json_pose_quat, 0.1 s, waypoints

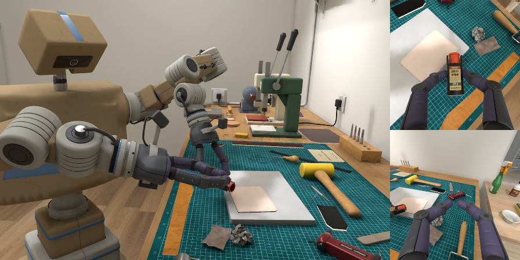R 659 65 177, 50 83 -25, 86 -50 4, 8, tips 0 -13 146, 0 12 147. L 497 227 72, 54 -3 -84, 11 -99 11, 27, tips 0 22 146, 0 -22 147. Camera 994 -281 384, -73 63 -25, 65 76 1
{"right": {"position": [0.659, 0.065, 0.177], "rotation": [0.291, -0.680, -0.404, -0.539], "gripper": 0.008, "thumb": [0.000, -0.013, 0.146], "index": [0.000, 0.012, 0.147]}, "left": {"position": [0.497, 0.227, 0.072], "rotation": [0.037, 0.958, 0.067, 0.278], "gripper": 0.027, "thumb": [0.000, 0.022, 0.146], "index": [0.000, -0.022, 0.147]}}

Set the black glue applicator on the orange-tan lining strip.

{"right": {"position": [0.659, 0.066, 0.177], "index": [0.000, 0.011, 0.146]}, "left": {"position": [0.476, 0.193, 0.068], "rotation": [0.073, 0.958, -0.040, 0.273], "gripper": 0.013, "thumb": [0.000, 0.006, 0.140], "index": [0.000, 0.002, 0.138]}}
